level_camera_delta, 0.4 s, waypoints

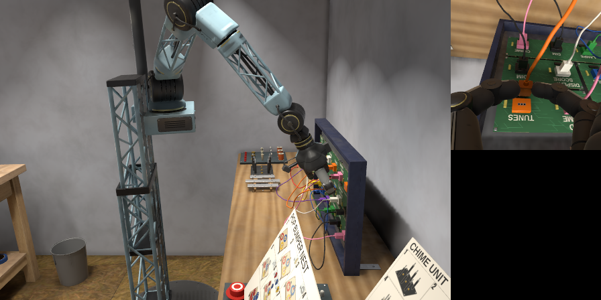R 322 475 1117, 45 89 3, 0 -3 100, 14, tips 0 -20 158, 30 124 158, 0 17 160, -30 120 160. Base. Camera 753, -1 28 96, 100 5 0

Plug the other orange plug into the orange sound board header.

R504499499500501500487t500510494i500500500m500485493r500500500 B500500500
